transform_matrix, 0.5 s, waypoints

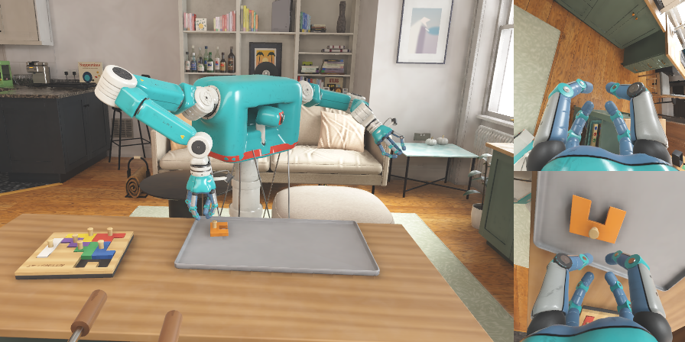R 282 -448 72, 0 0 -100, 37 -93 0, 29, tips 0 -21 123, 21 0 123, 0 21 123, -21 0 123. L 497 371 178, 74 16 -65, 60 27 76, 30, tips 0 22 123, 22 0 123, 0 -21 123, -21 0 123. Base. Camera 1205 -1142 533, -68 68 -27, 71 71 2
right matrix: 0.931 0.365 0.002 0.282 0.365 -0.931 -0.002 -0.448 0.001 0.003 -1.000 0.072; gripper: 0.029; thumb: 0.000 -0.021 0.123; index: 0.021 0.000 0.123; middle: 0.000 0.021 0.123; ring: -0.021 0.000 0.123
left matrix: -0.295 0.598 0.745 0.497 0.950 0.268 0.161 0.371 -0.103 0.755 -0.647 0.178; gripper: 0.030; thumb: 0.000 0.022 0.123; index: 0.022 0.000 0.123; middle: 0.000 -0.021 0.123; ring: -0.021 0.000 0.123
base: 0.000 0.000 0.000

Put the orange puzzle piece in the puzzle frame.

right matrix: 0.931 0.364 0.003 0.291 0.364 -0.931 -0.004 -0.405 0.001 0.005 -1.000 0.066; gripper: 0.028; thumb: 0.000 -0.022 0.123; ring: -0.022 0.000 0.123
left matrix: -0.301 0.590 0.749 0.497 0.947 0.278 0.161 0.371 -0.114 0.758 -0.643 0.178
base: 0.000 0.000 -0.001
